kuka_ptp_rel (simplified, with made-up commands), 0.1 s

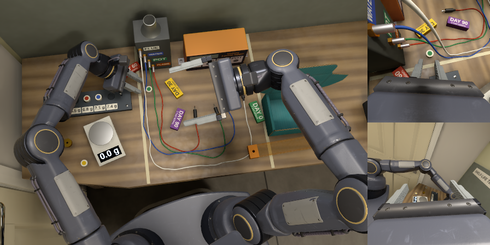R joints -9 -3 -15 111 61 80 47, 365 -97 1231, 11 98 -17, 91 -3 42, 110. L joints 4 73 29 51 -10 75 79, 575 -13 865, -30 -55 -78, -88 47 0, 30. Torso joints 501. Base. Camera 109 -14 1965, 26 -9 -96, -32 -95 0

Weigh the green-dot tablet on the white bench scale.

L: PTP_REL {A1 -0.12, A2 -0.03, A3 -0.01, A4 0.36, A5 0.03, A6 -0.37, A7 0.17}
